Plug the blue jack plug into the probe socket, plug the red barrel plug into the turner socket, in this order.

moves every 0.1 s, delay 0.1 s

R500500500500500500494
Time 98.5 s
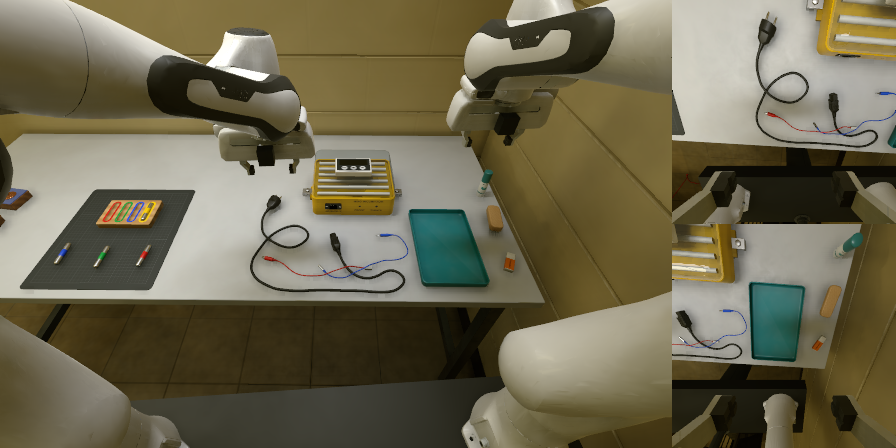C546 R585603413500600500600500507080e589527295 L466618406500600500600500507080e419530302

R496506500500497500500
R489514500500493500484
R480525501501488500500
R474533500502484500473
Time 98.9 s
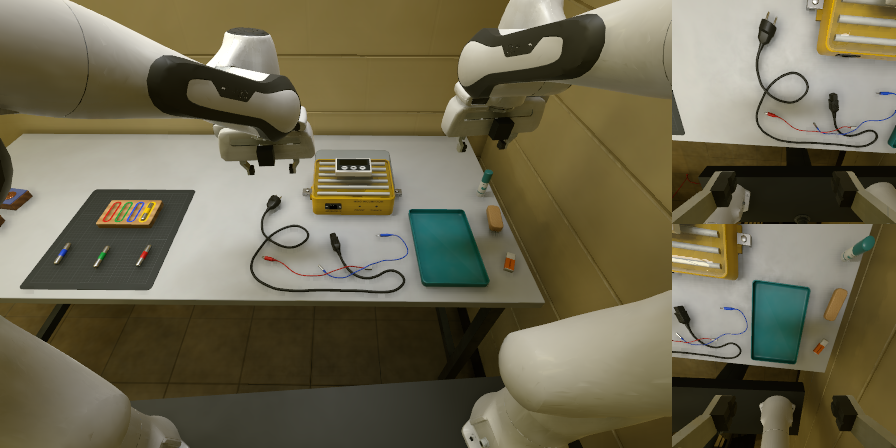C546 R582607413500600500599500515080e589527296 L466618406500600500600500507080e419530302

R471538500503482501500
R471538501504481501469
R472538501504482502500
R471537500505482503490
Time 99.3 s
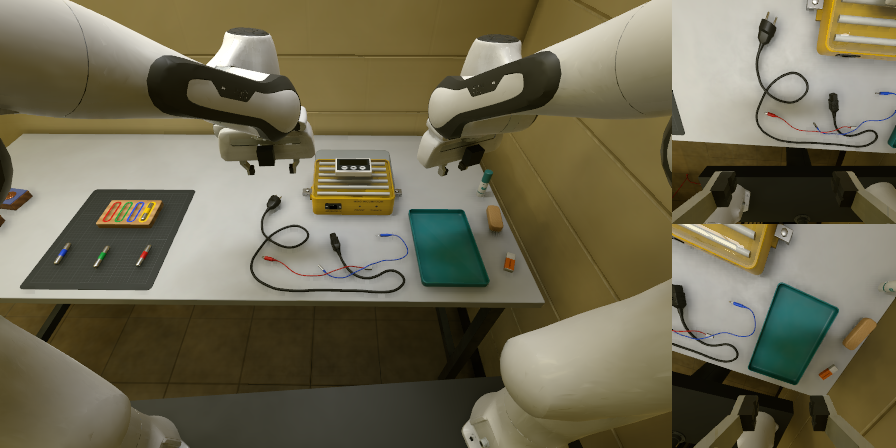C546 R569624413498600504591500542043e588528301 L466618406500600500600500507080e419530302

R471537500506482503500
R472536500506482504500
R472536501506483505500
R473535501507483506500
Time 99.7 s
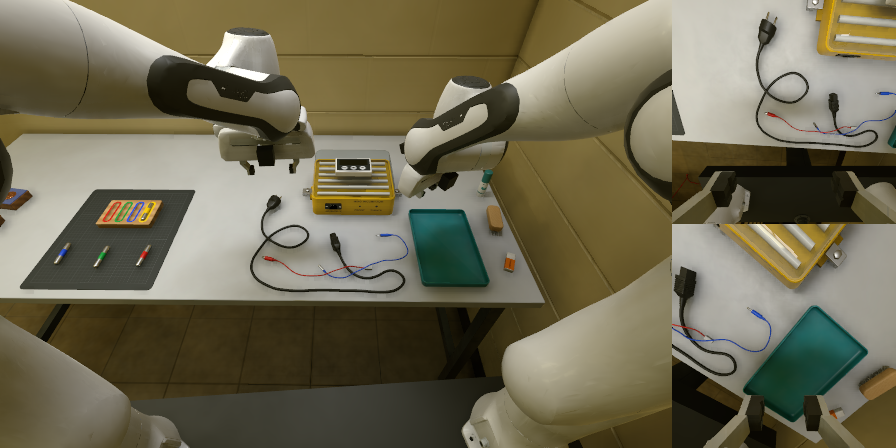C546 R557640413491599510576500565033e585529309 L466618406500600500600500507080e419530302

R472535501507483507500
R473534501506484508500
R475534500506484508500
R478534500506484508500
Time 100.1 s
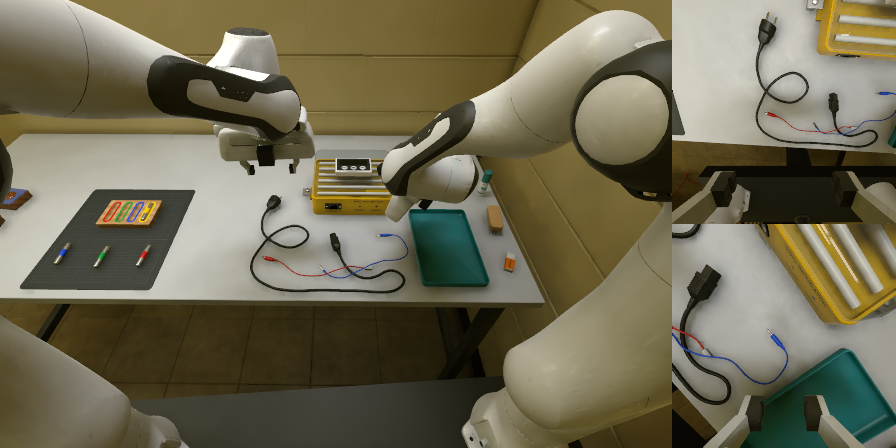C546 R545655414477596515557501582033e581532320 L466618406500600500600500507080e419530302

R483532500505487508500
R490527500504490507500
R495519500503493506500
R498512500502495504500
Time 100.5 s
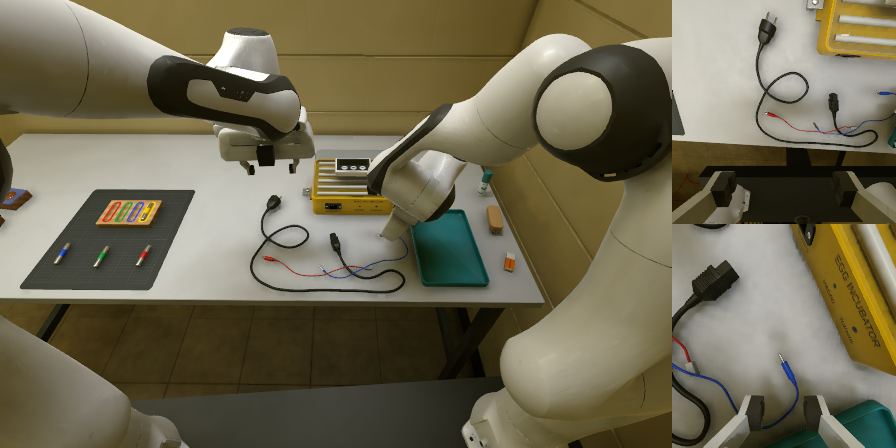C546 R538668413464592516540500592033e578538333 L466618406500600500600500507080e419530302

R499506501
R500502500
hold
hold
hold
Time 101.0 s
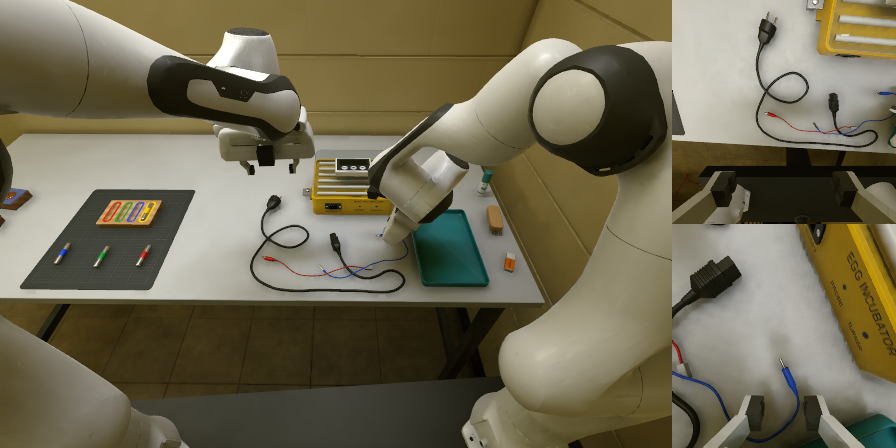C546 R538670414461591516537500593033e580540337 L466618406500600500600500507080e419530302

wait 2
R500505502
R499511505
R499515506
R499515505500501501500
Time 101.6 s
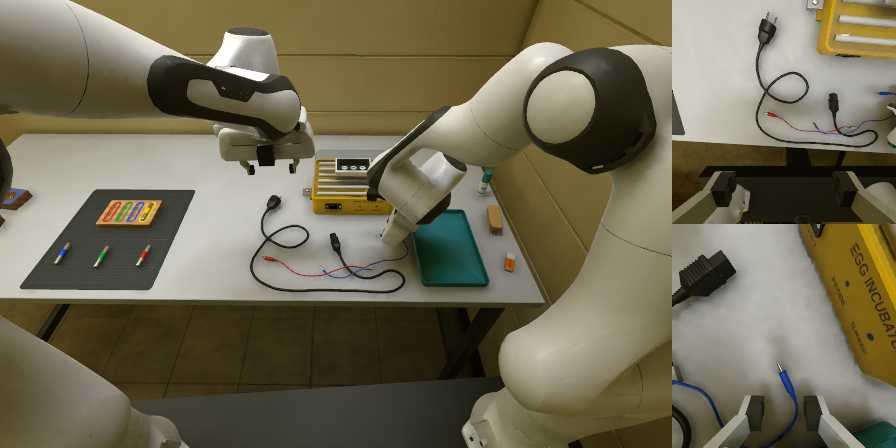C546 R538673415461591515537500593033e579542340 L466618406500600500600500507080e419530302

R500515503
R500513502
R500510500
R500508500
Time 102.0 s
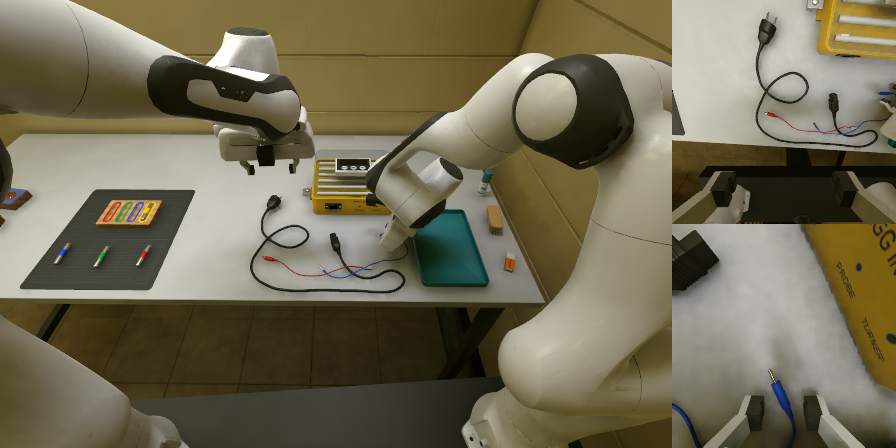C546 R538679416461591516537500593033e580546346 L466618406500600500600500507080e419530302

R500505500
R500502500
hold
hold
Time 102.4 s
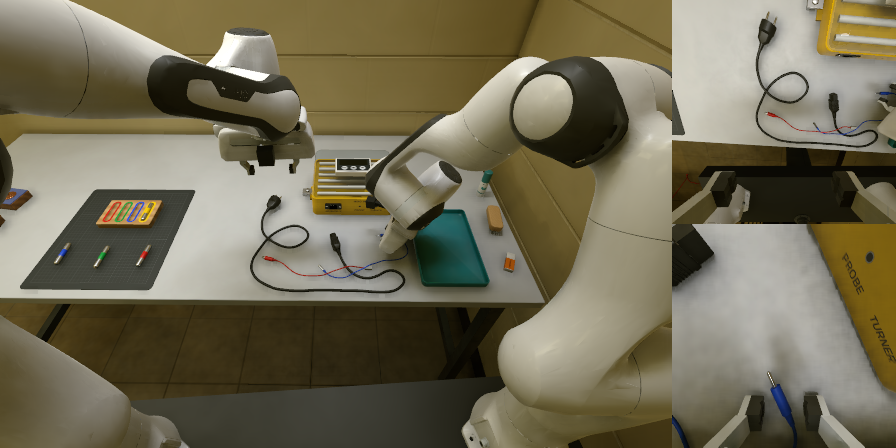C546 R538681416460591516537500593033e581548348 L466618406500600500600500507080e419530302

hold
R500500500500500500467
hold
hold
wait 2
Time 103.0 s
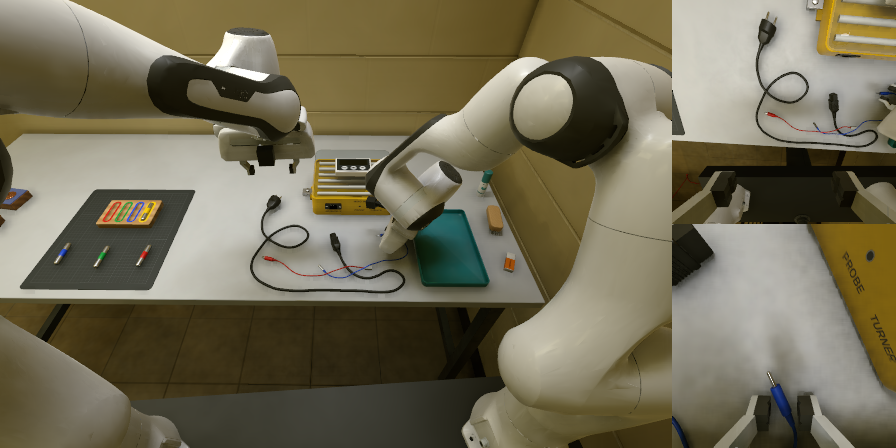C546 R538681416460590516537500593013e581548348 L466618406500600500600500507080e419530302

hold
hold
hold
R500496500500501498500
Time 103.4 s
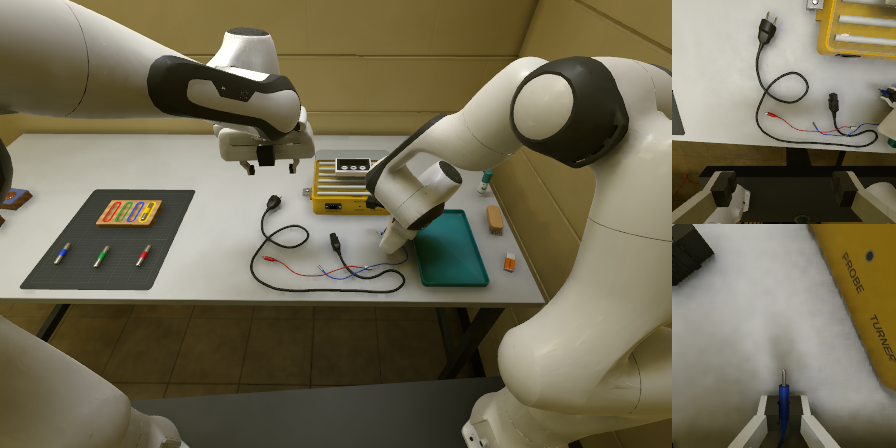C546 R538681416460590516537500593007e581548348 L466618406500600500600500507080e419530302

R500492500499503496500
R500489500497508493500
R501490500494512489500
R500489500494514488500
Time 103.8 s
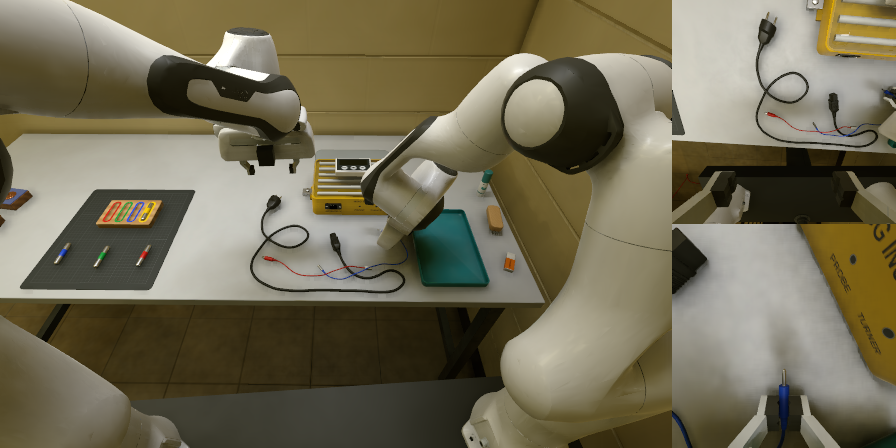C546 R538678416469594515546501589007e576545344 L466618406500600500600500507080e419530302

R499488501495514489500
R498489500495515491500
R496489501494516492500
R494490501495517494500
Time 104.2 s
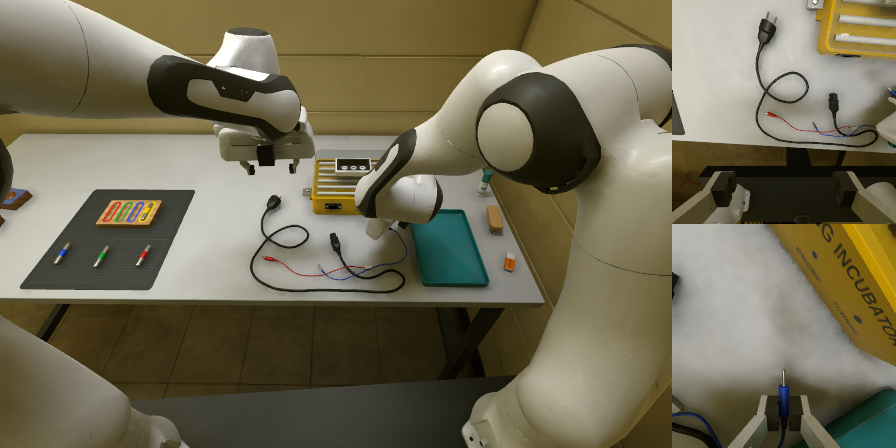C546 R537673416487598511565500576007e566542335 L466618406500600500600500507080e419530302

R492491503496517496500
R489493503498518498500
R488495503499518499500
R487497503502518501500
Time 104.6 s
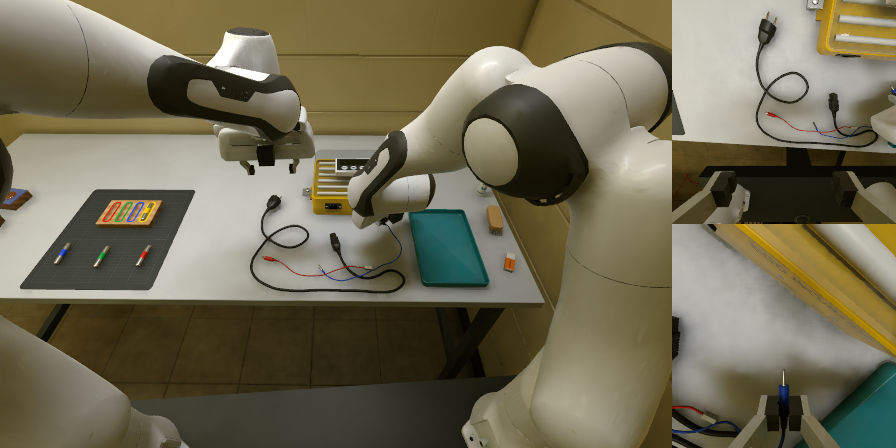C546 R533669417494599508583500555007e561542332 L466618406500600500600500507080e419530302

R487498504504517502500
R487499504506516502500
R488500505509516503500
R489501505511516503500
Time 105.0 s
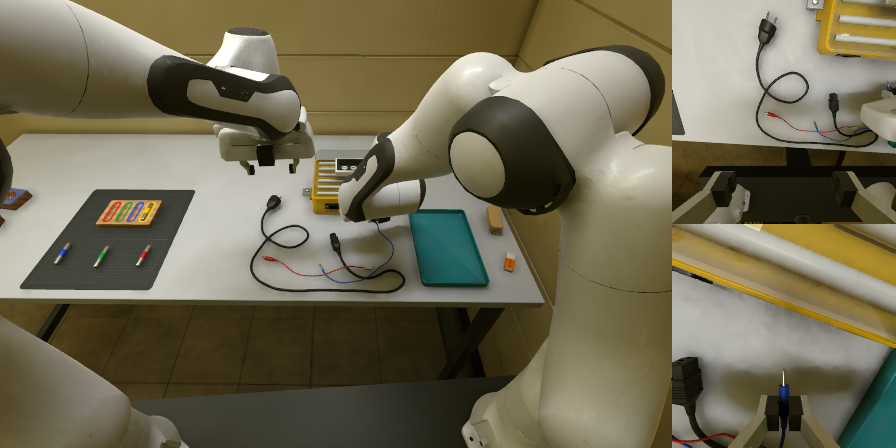C546 R528669419495598517595500531007e557543330 L466618406500600500600500507080e419530302

R490501505511515502500
R490501504512513502500
R491502505513512501500
R491503507511510500500
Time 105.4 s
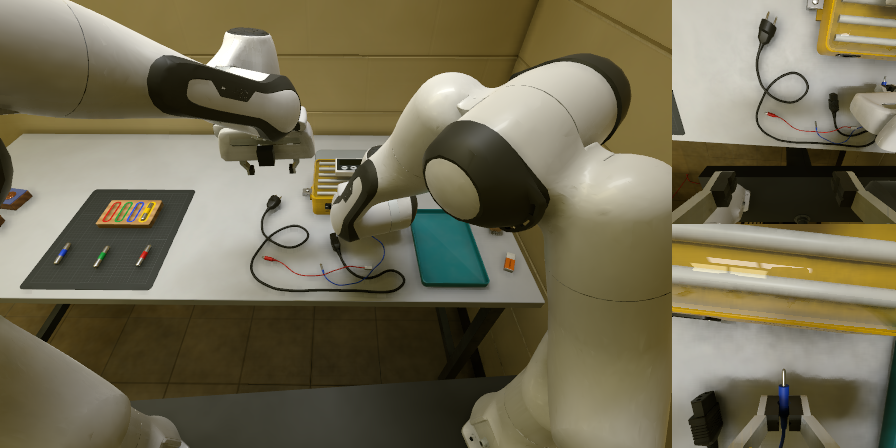C546 R523669421497594535600501508007e550545327 L466618406500600500600500507080e419530302

R491504509508506500500
R494505509
R497506507
R499504505
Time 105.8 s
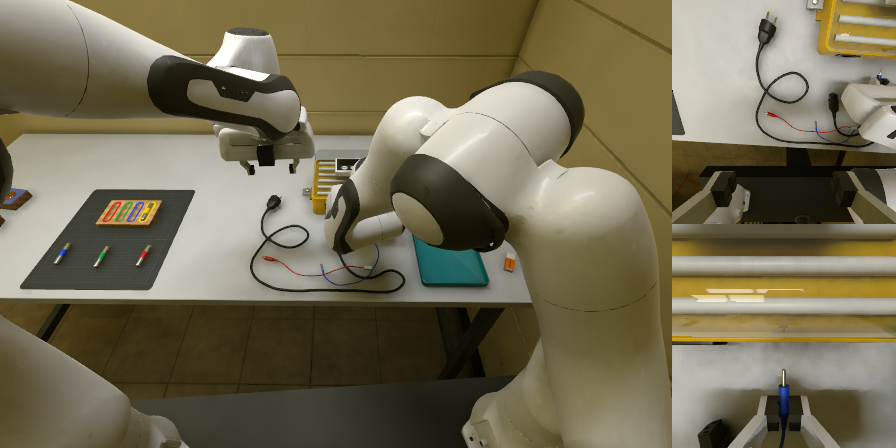C546 R520671425500590543600500500007e542551326 L466618406500600500600500507080e419530302

hold
hold
hold
R500500500500501500500
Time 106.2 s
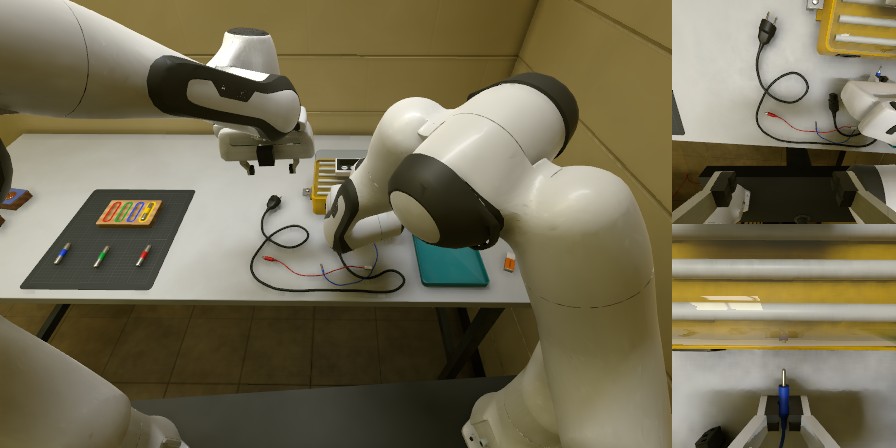C546 R520671426499590543600500501007e541552327 L466618406500600500600500507080e419530302

hold
hold
hold
hold
R500501502502500500500
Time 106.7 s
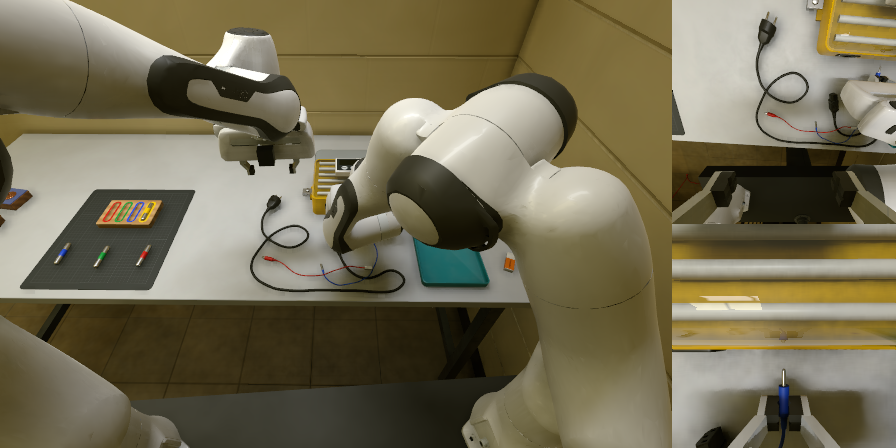C546 R520671426500590543600500500007e541552327 L466618406500600500600500507080e419530302

R500502504504500500500
R500503505
R500502506
R500501506
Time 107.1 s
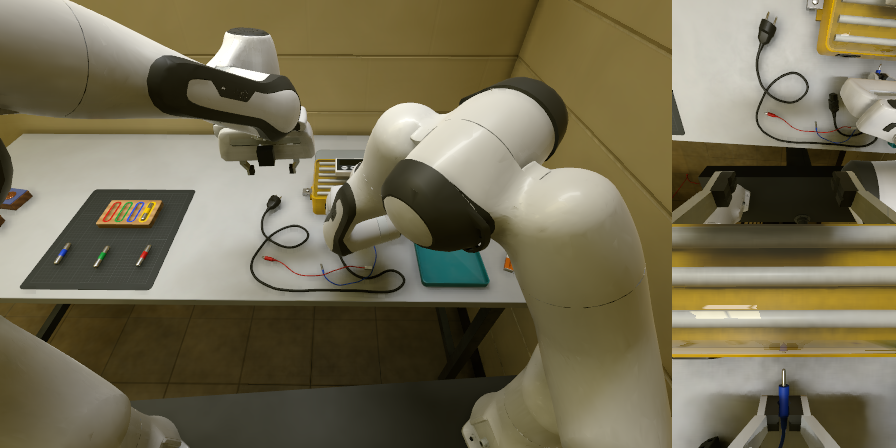C546 R520672428500588547600500500007e540553328 L466618406500600500600500507080e419530302

R500500505
R500500505
R500499505
R500498504
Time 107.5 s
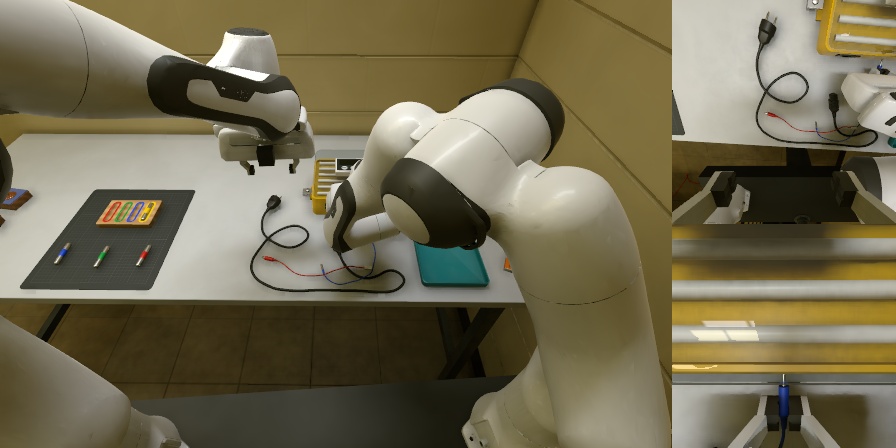C546 R520672430500589546600500500007e540554329 L466618406500600500600500507080e419530302

R500498504
R500498506501501500500
R501497508
R501497509
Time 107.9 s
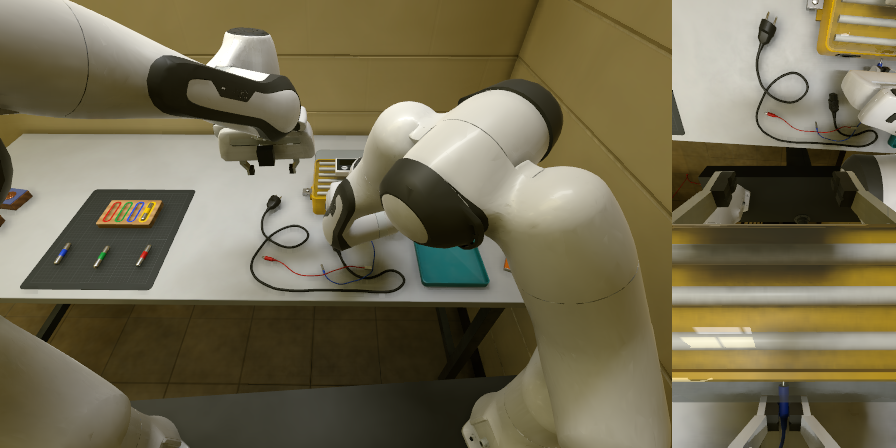C546 R520672431500589546600500500007e540555330 L466618406500600500600500507080e419530302

R501497509
R501498508
R501498508
hold
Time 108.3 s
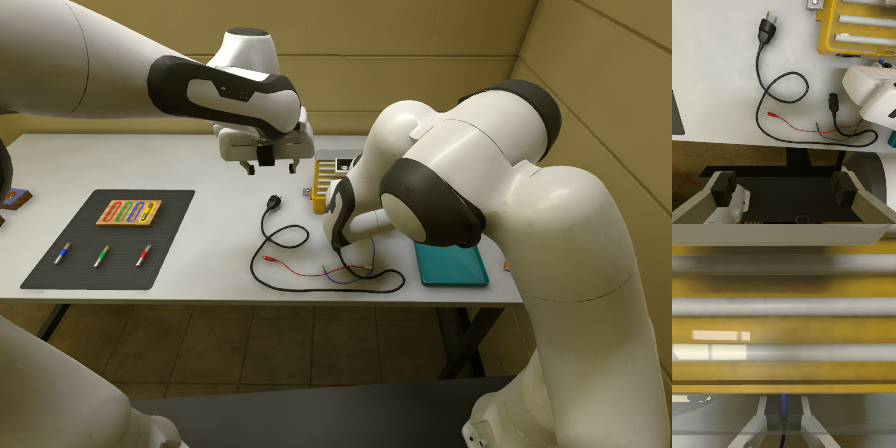C546 R520672433500589546600500500007e540555331 L466618407500600500600500507080e419530302

hold
hold
hold
R501499501500500500500
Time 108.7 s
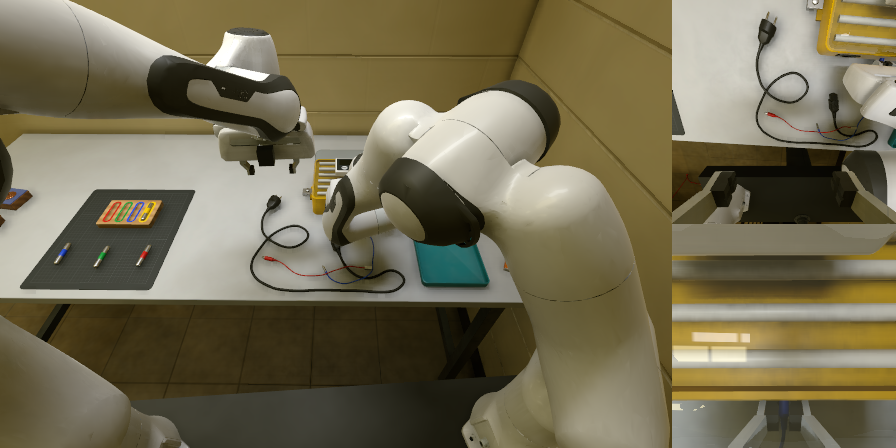C546 R520672434500589546600500500007e540555331 L466618406500600500600500507080e419530302

R501499499
R501500498
hold
hold
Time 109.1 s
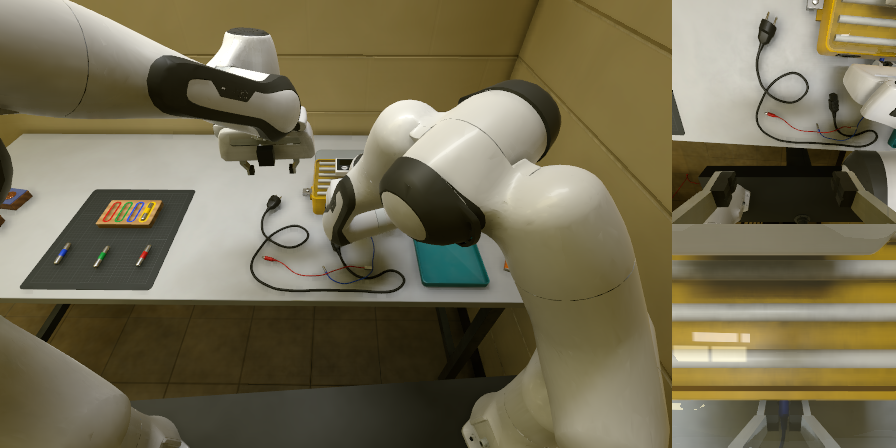C546 R520672433500589546600500500007e540555331 L466618406500600500600500507080e419530302

R500500500500500500500
hold
hold
hold
R500500500500500500516
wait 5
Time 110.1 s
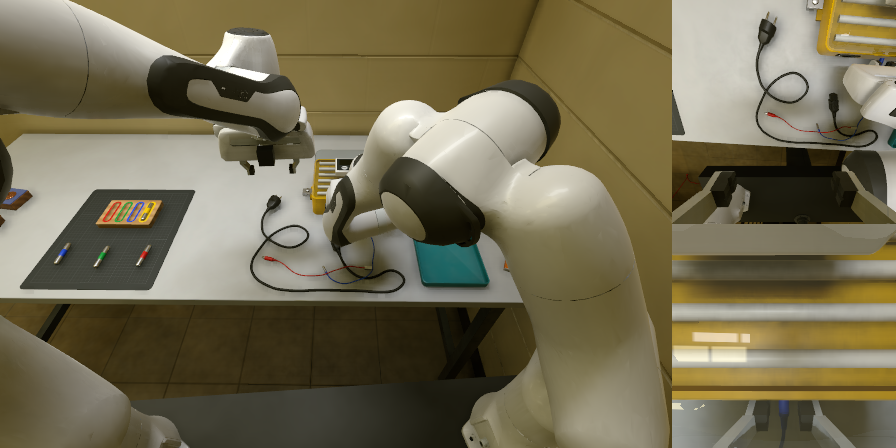C546 R520672434500589546600500500023e540555331 L466618406500600500600500507080e419530302

R500497498 L497499499
R500490493499500500500 L488496497
R495482487 L478493494
R484478479500498500500 L470490491
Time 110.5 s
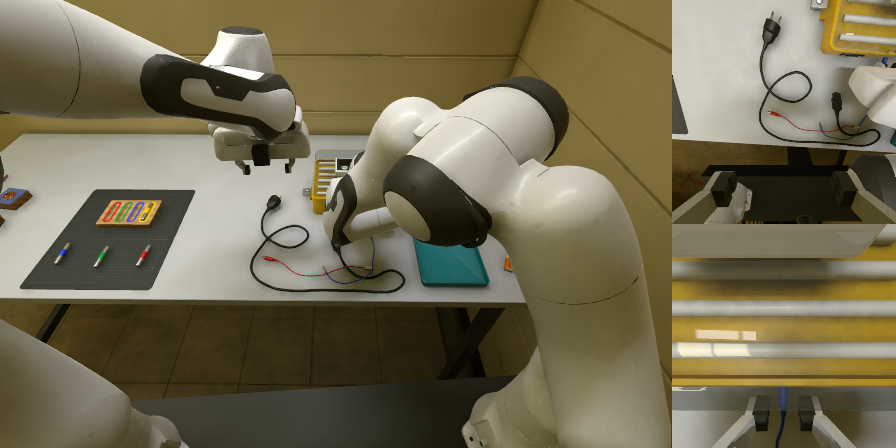C546 R520669432500589546600500500023e540554330 L462617406500600500600500507080e418530301

R474481475500494499500 L464489490
R468489477499488499500 L461488490
R465498480499484500500 L462489490
R466501481499482500500 L463489490
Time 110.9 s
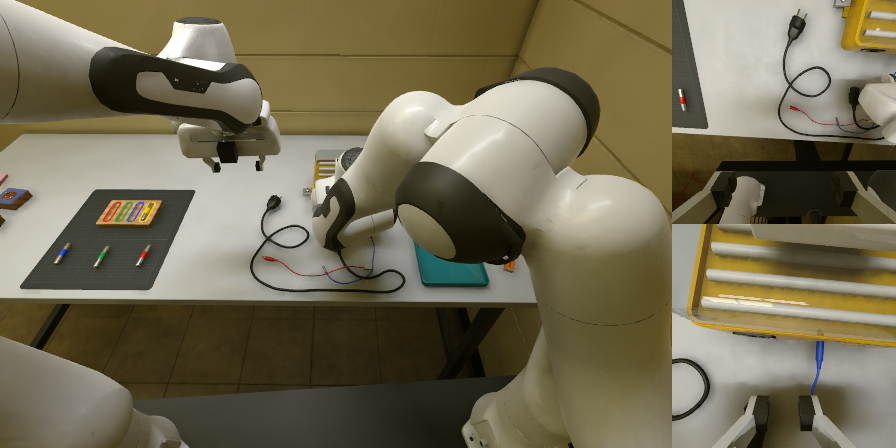C546 R508662422494589545599500513023e542548320 L446612401500600500600500507080e413528291

R465501481499481500500 L464489491
R465501481499481500500 L470491493
R465501481499482500500 L478494494
R465500481500482500500 L486495496
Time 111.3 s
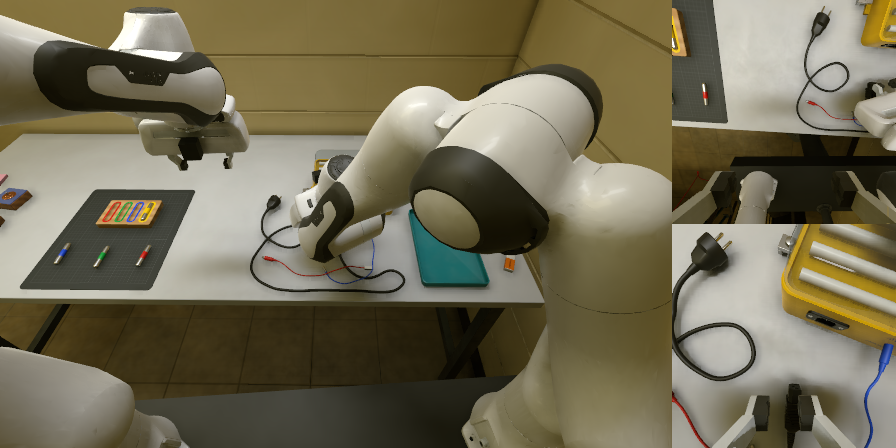C546 R493663413483590540591499541023e544547322 L432608397500600500600500507080e410527283

R465500481500482501500 L492497498
R465501481499482501500 L496499499
R466501481499482500500
R465501481499481500500
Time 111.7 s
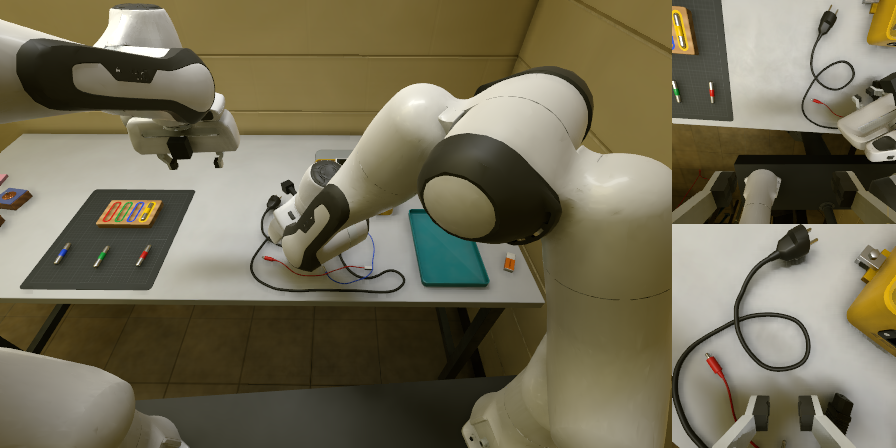C546 R477663404472590534577500564023e546547325 L429606396500600500600500507080e409527281

R465501481499481500500
R466503481499482500500
R470506482499483500500
R478512488499486500500
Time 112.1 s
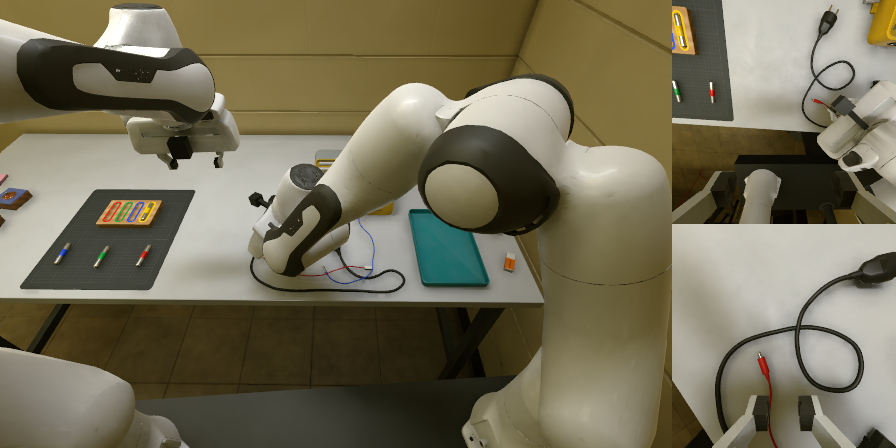C546 R462664396465591524556499583023e546549329 L429606396500600500600500507080e409527281

R488515494499490500500
R495512497500493501500
R499507499500496501500
R500505500
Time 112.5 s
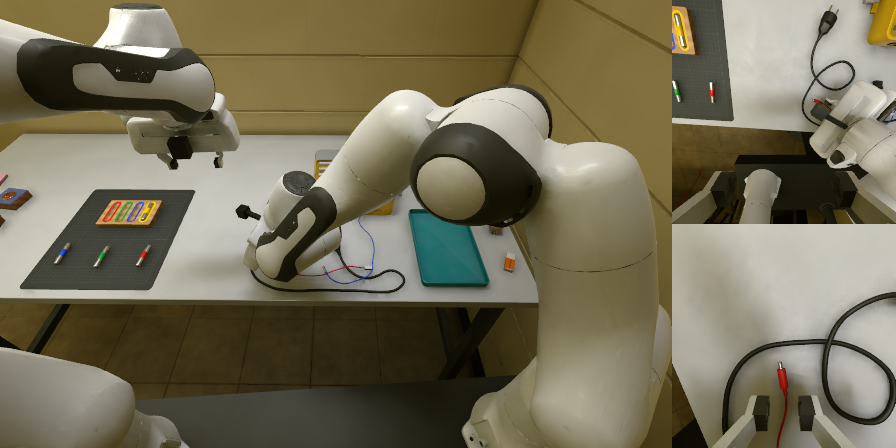C546 R457669393462591519543499590023e545553334 L429606396500600500600500507080e409527281

hold
hold
hold
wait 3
R500505500
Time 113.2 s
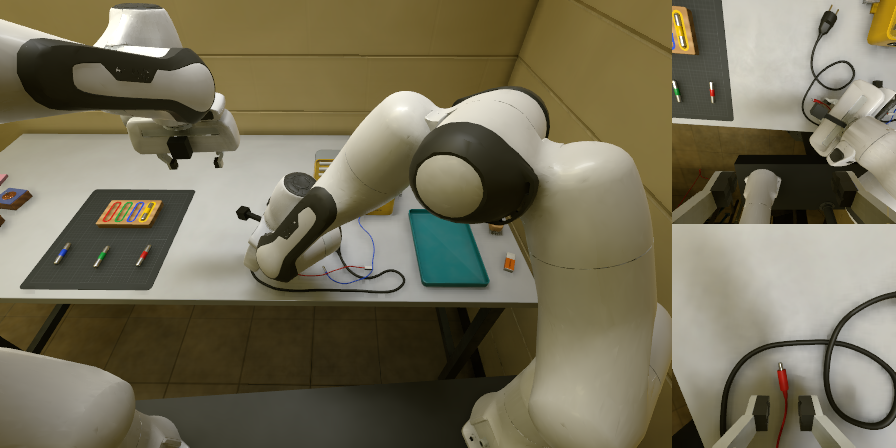C546 R457670393462591518543500590023e545554335 L429606396500600500600500507080e409527281

R500511500
R500515500500501500500
R500516500
R500515500
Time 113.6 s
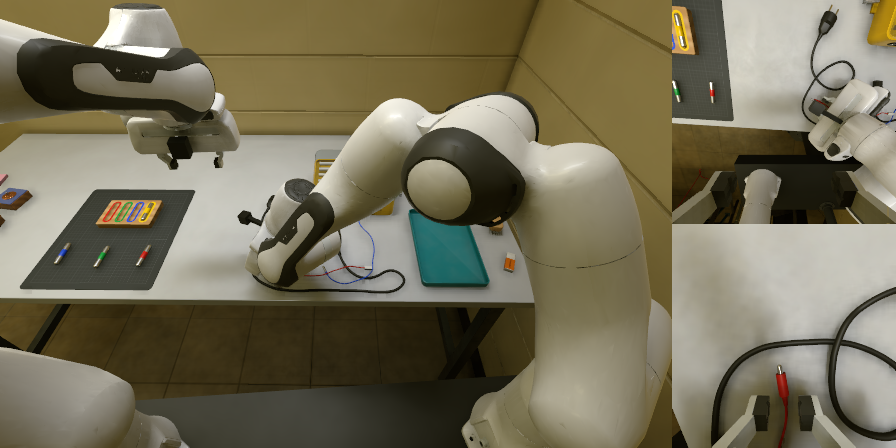C546 R457675393462591518544500590023e543556336 L429606396500600500600500507080e409527281

R500513500
R500510500
R500509499
R500505500
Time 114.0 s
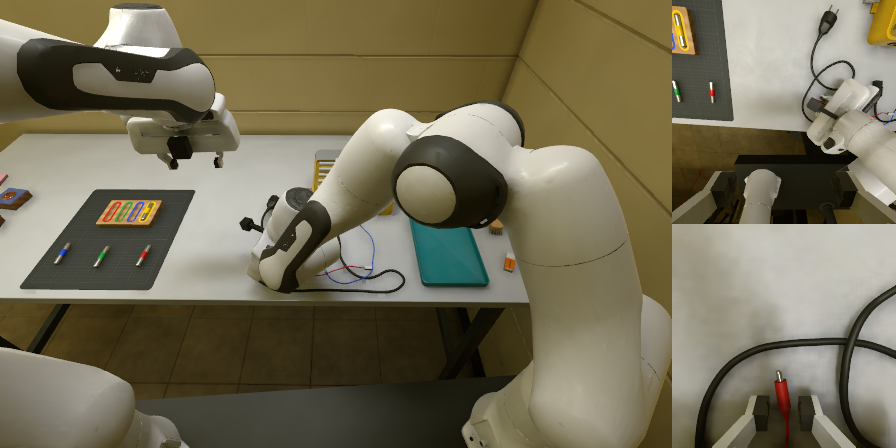C546 R457680393462591518544500590023e541560338 L429606396500600500600500507080e409527281

hold
R500500500
R500500500500500500476
hold
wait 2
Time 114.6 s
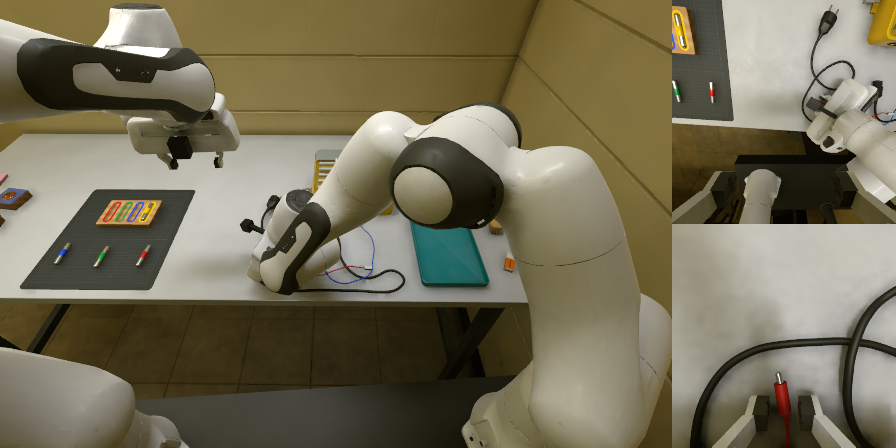C546 R457681393462591518544500590013e541560339 L429606396500600500600500507080e409527281

hold
hold
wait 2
R500492500
R501482501500501500500
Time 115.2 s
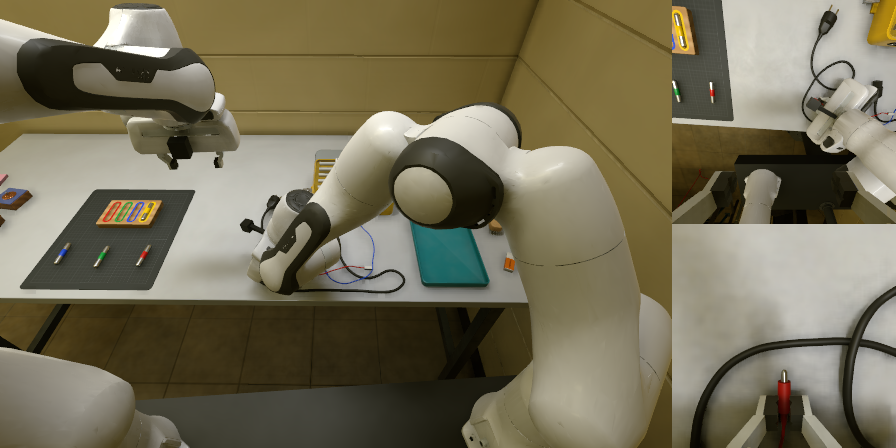C546 R457681393462591518544500590009e541560339 L429606396500600500600500507080e409527281

R504467502500506500500
R510461504500512500500
R523467509500515500500
R537481515500516499500
